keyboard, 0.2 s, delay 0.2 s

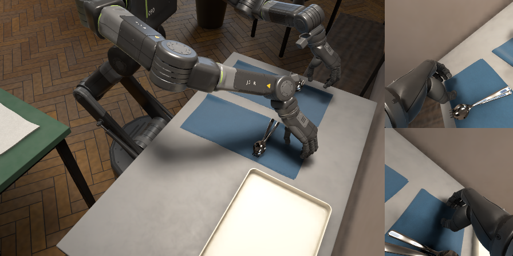R 335 731 570, 0 100 0, 85 0 -53, 38, tips 15 20 124, 21 72 125, 4 74 125, -13 75 121, -28 77 109. L 453 675 810, -1 100 0, -85 -1 53, 39, tips 15 -20 124, 21 -74 125, 4 -74 125, -12 -75 122, -27 -77 109. Base. Camera 767, 1 75 66, 100 -1 0

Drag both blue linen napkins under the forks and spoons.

R> f6 thumb 0 -1 0 index 0 2 0 L> d2 f23 s11
